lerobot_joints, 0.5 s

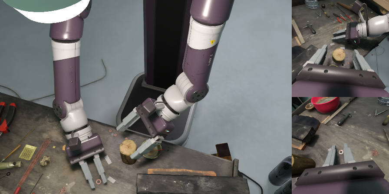R joints -8 90 33 26 118 32 35, 630 -3 18, 58 55 -60, 69 -73 0, 23. L joints -1 46 64 57 -53 -43 -167, 528 59 106, 55 -55 -63, -71 -71 0, 80. Torso joints 819. Camera 824 207 791, -54 -18 -82, -32 95 -1
{"right_j1.pos": -8.1, "right_j2.pos": 90.1, "right_j3.pos": 32.9, "right_j4.pos": 25.7, "right_j5.pos": 118.2, "right_j6.pos": 31.9, "right_j7.pos": 34.9, "right_grip.pos": 25, "left_j1.pos": -1.2, "left_j2.pos": 46.2, "left_j3.pos": 64.4, "left_j4.pos": 57.0, "left_j5.pos": -52.6, "left_j6.pos": -42.9, "left_j7.pos": -167.4, "left_grip.pos": 85, "t1.pos": 819.3}

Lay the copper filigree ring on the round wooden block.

{"right_j1.pos": -8.2, "right_j2.pos": 90.2, "right_j3.pos": 32.7, "right_j4.pos": 25.7, "right_j5.pos": 118.1, "right_j6.pos": 31.8, "right_j7.pos": 35.1, "right_grip.pos": 18, "left_j1.pos": -1.2, "left_j2.pos": 46.2, "left_j3.pos": 64.4, "left_j4.pos": 57.0, "left_j5.pos": -52.6, "left_j6.pos": -42.9, "left_j7.pos": -167.4, "left_grip.pos": 85, "t1.pos": 819.3}
